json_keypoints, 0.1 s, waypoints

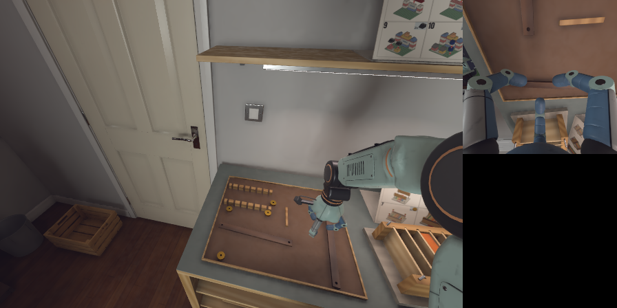R 478 13 978, 1 -3 -100, 84 -55 2, 45, tips 0 -31 133, 26 15 133, -26 15 133. Base. Camera 55 229 1573, 78 18 -60, 22 -98 0
{"arm": {"points": [477.3, 15.8, 1097.5, 451.0, 30.4, 976.9, 505.2, -5.1, 978.2], "thumb": [0.0, -30.9, 132.8], "index": [26.2, 15.3, 132.8], "middle": [-25.7, 15.2, 132.5]}, "base": [0.0, 0.0, 0.000]}

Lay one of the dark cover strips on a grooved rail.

{"arm": {"points": [476.4, 112.0, 1081.2, 446.7, 122.5, 960.9, 507.5, 97.7, 961.6], "thumb": [0.0, -30.7, 132.3], "index": [25.8, 15.2, 132.6], "middle": [-27.0, 15.6, 133.1]}, "base": [-0.1, -0.1, 0.000]}
